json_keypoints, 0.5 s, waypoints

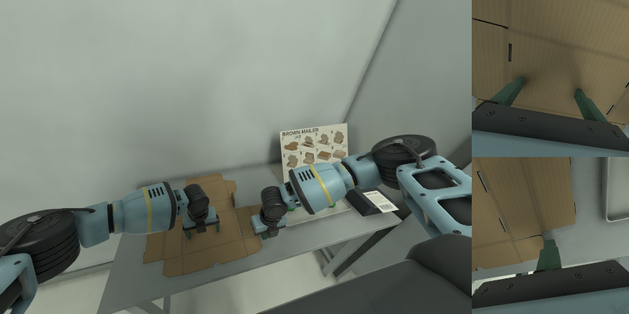R 388 -200 29, 1 1 -100, 0 -100 -1, 0. L 467 23 15, -1 0 -100, 0 -100 0, 100. Base. Head -15 37. Camera 132 -21 626, 77 -20 -61, -25 -97 0
{"right": {"points": [386.6, -201.9, 148.6, 387.8, -190.5, 28.8, 387.9, -210.5, 28.5]}, "left": {"points": [467.8, 23.0, 134.8, 466.9, -36.8, 14.8, 467.4, 82.9, 14.8]}, "base": [0.0, 0.0, 0.000], "head": [-0.255, 0.653]}

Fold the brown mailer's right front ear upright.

{"right": {"points": [387.0, -192.4, 130.3, 387.7, -181.8, 10.4, 387.8, -201.8, 10.2]}, "left": {"points": [468.2, 23.3, 124.8, 466.8, -36.6, 4.9, 467.4, 82.9, 4.8]}, "base": [-0.1, -0.1, 0.000], "head": [-0.254, 0.653]}
